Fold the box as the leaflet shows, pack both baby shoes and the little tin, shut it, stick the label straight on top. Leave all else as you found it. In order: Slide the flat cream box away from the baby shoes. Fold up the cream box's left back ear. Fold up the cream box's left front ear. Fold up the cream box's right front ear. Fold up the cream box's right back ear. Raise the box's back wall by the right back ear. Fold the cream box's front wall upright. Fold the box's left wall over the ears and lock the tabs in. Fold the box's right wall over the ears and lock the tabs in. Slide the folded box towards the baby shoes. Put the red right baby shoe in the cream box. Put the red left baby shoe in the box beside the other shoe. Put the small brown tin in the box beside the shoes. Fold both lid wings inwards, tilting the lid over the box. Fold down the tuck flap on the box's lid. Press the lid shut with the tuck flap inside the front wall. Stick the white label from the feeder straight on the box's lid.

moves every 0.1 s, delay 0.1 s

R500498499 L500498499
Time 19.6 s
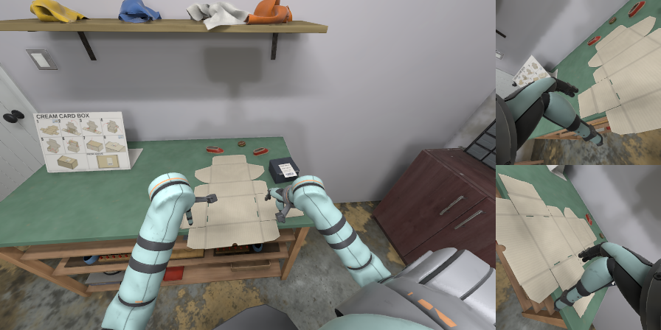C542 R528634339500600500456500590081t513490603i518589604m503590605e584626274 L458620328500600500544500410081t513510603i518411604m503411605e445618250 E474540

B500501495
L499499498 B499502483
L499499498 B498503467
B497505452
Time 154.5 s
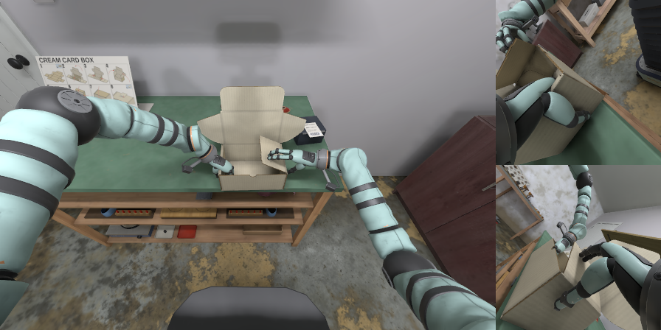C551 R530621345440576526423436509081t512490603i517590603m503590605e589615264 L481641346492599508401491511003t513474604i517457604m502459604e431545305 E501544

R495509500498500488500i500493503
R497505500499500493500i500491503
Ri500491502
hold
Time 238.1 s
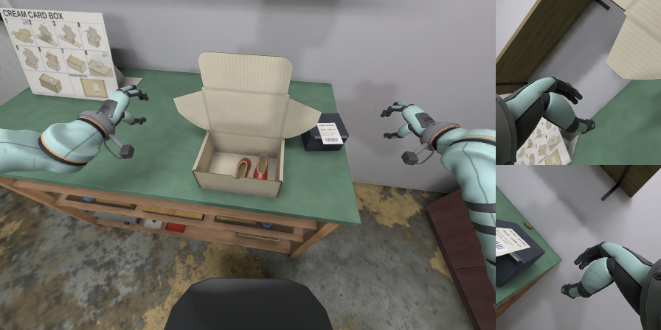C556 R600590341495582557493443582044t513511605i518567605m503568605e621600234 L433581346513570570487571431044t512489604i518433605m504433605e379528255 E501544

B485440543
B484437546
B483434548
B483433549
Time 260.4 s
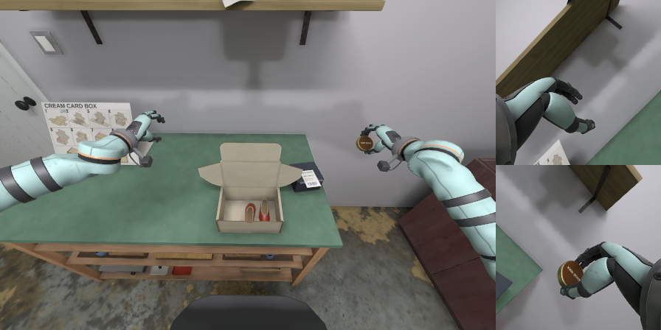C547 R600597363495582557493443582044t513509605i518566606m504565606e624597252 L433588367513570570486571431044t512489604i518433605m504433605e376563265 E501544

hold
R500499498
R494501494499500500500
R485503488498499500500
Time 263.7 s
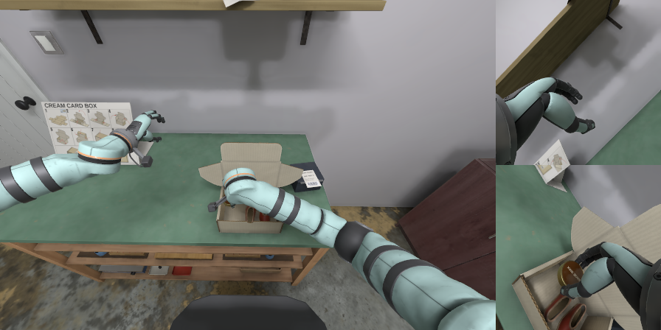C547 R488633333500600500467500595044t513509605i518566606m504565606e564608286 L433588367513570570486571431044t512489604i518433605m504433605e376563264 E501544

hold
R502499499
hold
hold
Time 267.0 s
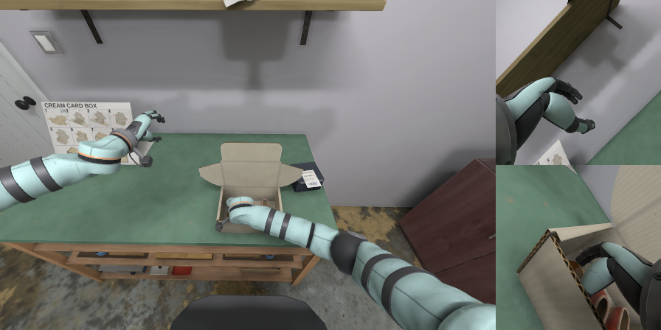C547 R488667337500600500467500595063t512501605i518577605m503577606e562612282 L433587367513570570487571431044t512489604i518433605m504433605e376563264 E501544

R501491499t500494500i500507500m500506500 L503500498500504501500t500505500i500494500m500494500
R501482499t500493500i500508500m500507500 L506502497500509502500t500511500i500489500m500489500
R501475499i500506500 L509504495501513503500t500516500i500485500m500484500
R501469499 L510505495501516504500i500490500
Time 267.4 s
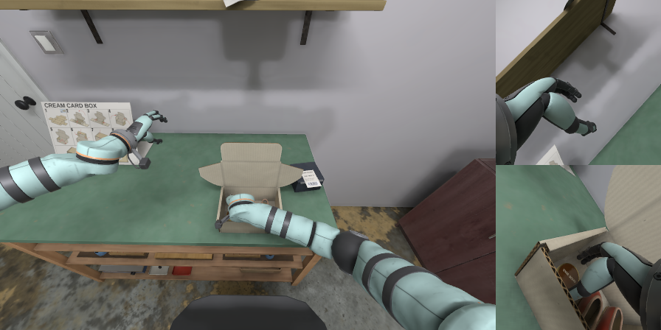C547 R488662337500600500467500595076t512495605i518584605m503583606e563612282 L435589366518571568479571433058t512496605i518425605m504425605e376563264 E501544

R501460499e503492508 L510505495500517504500i500493500
R501453499e502490510 L510505495500517504500
R502449498500499500500e501490510 L510506495501518504500
R503448496501497501500e502490510 L510506495501518504500
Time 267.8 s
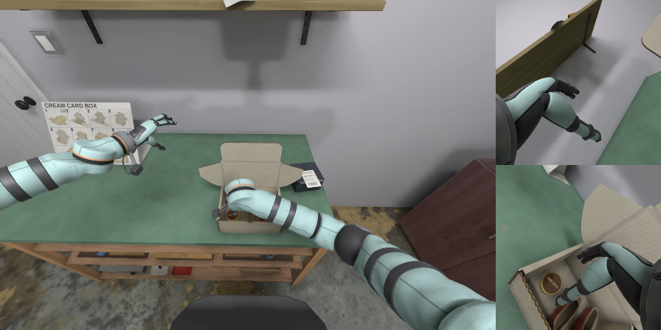C547 R488644337500600500467500594078t512494605i518585605m503584606e565609285 L439592364531572563458569442078t512506604i518415605m504416605e376563264 E501544

R505449493502492502500e508489509 L510505495500517504500
R508449490503488502500e514488509 L511505494500517504500
R509449487504486503500e516487510 L512505494501517504500
R509450487504486504500 L511505495501517504500
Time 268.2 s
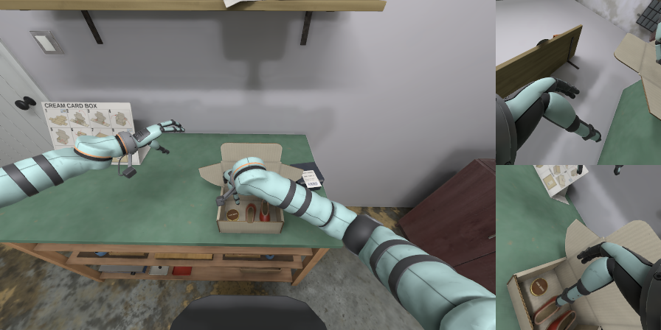C547 R491622334496600504455495589078t512494605i518585605m503584606e569605289 L444595362542573554440566456078t512506604i518415605m504416605e377565266 E501544

R510451487503485503500 L510505496500517504500
R509450488503485503500 L510505496500517505500
R510450488504485504500 L511505495500517504500
R511452488504485504500 L511505495500517504500
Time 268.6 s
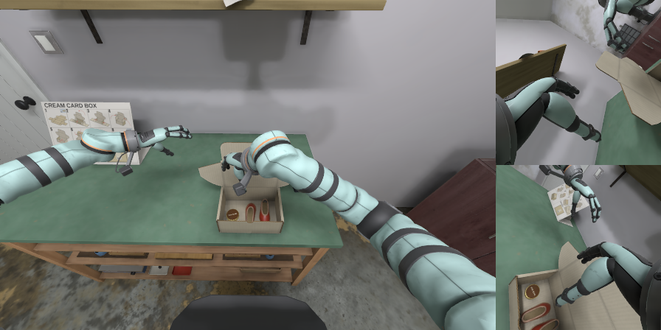C547 R494600328490599508436487576078t512494605i518585605m503584606e576597293 L448598360549576542426562475078t512506604i518415605m504416605e380566271 E501544

R513457490504484504500 L511505495501517504500
R515462493504483504500e514487503 L511505495501517504500
R517469497504483504500e514493499 L511505496500517505500
R519475500504484504500e514497497 L511505496500517505500
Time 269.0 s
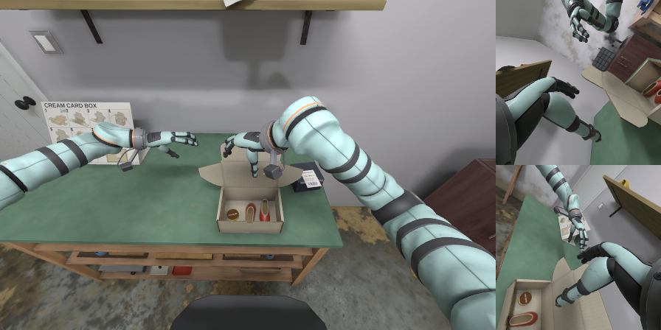C547 R499582325482598512421478557078t512494605i518585605m503584606e583590296 L452602358554579529418558496078t512506604i518415605m504416605e385567279 E501544

R520481501504484504500 L511505495500517504500
R521484502504483504500 L512506495500517504500
R522487503504483504500 L512505496501517505500
R522490504504484504500 L511505495501517505500
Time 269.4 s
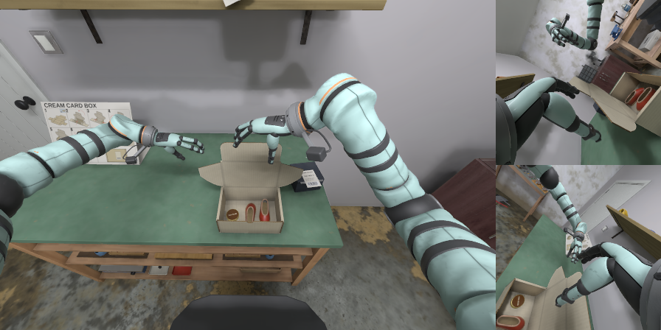C547 R508574326473595512411470533078t512494605i518585605m503584606e589589294 L457605356555582515417552518078t512506604i518415605m504416605e393567287 E501544

R523493506505484504500 L511506495500516505500
R524496508505483504500 L511505495500516504500
R525502510504483504500e502507494 L510503496501514503500
R526509512504484504500 L508502497501511503500
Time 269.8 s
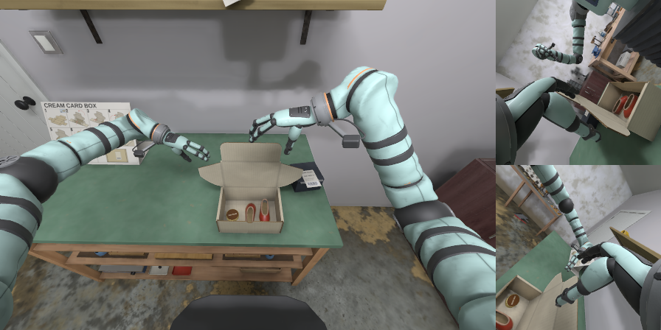C547 R518572330464593510407463507078t512494605i518585605m503584606e593590291 L461608354552585502421547539078t512506604i518415605m504416605e403566296 E501544

R527518515505485503500 L504501497500506502500
R528526518505485503500
R527532519504487502500
R526536520503489502500
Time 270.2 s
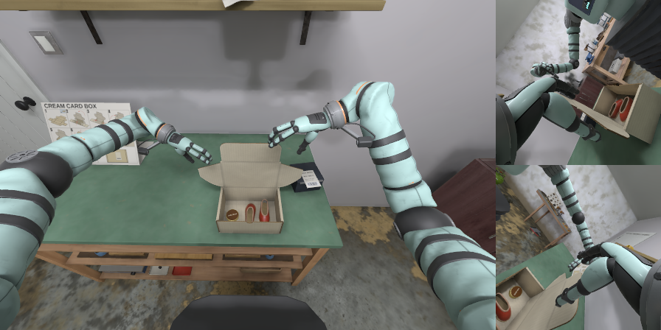C547 R529582337456589507411457483078t512494605i518585605m503584606e594594288 L462609354550587499423545545078t512506604i518415605m504416605e408566299 E501544

R525538521503490502500e493503502
R525538521503490501500e491499506
R524536519503490501500
R522532517503491501500
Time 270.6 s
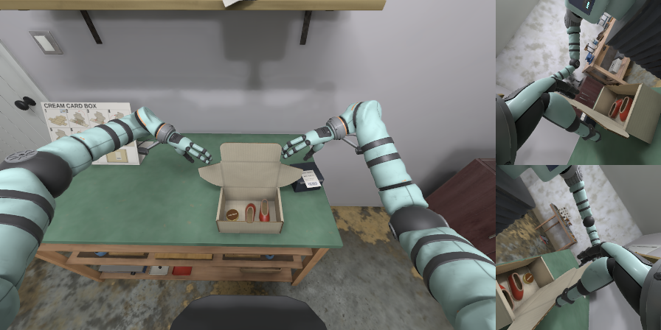C547 R541599347451587503417455467078t512494605i518585605m503584606e592595289 L462609354550587499423545545078t512506604i518415605m504416605e408566299 E501544

R516523513503493500500
R510515508502496500500
R505507503
R502500500501500499500
